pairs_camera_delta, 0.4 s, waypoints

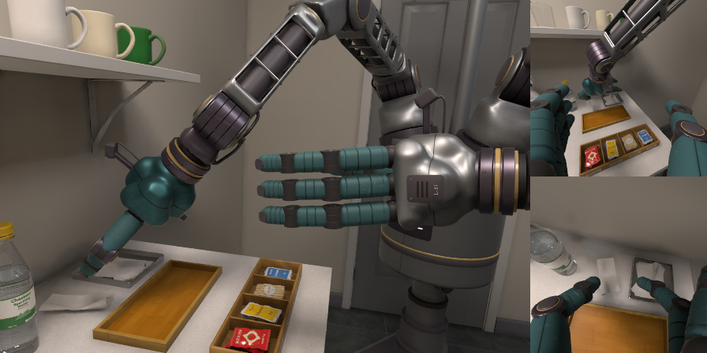R -313 143 686, -68 68 27, 5 -32 95, 80, tips 0 -55 232, 37 164 207, 0 53 235, -37 164 207. L 80 1 574, -83 -2 56, 55 -15 82, 202, tips 0 120 232, 37 -117 234, 0 -117 234, -37 -117 234. Camera 1320, 4 -98 -21

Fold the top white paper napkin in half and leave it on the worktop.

R: position x=+54 y=-31 z=+9 rotation rx=-3.5 ry=+6.6 rz=+8.7 grip=+1 thumb thumb_x=+0 thumb_y=+0 thumb_z=+0 index index_x=+0 index_y=+0 index_z=+0 middle middle_x=+0 middle_y=+0 middle_z=+0 ring ring_x=+0 ring_y=+1 ring_z=-1 | L: position x=+0 y=+0 z=+0 rotation rx=-0.2 ry=-0.2 rz=-0.1
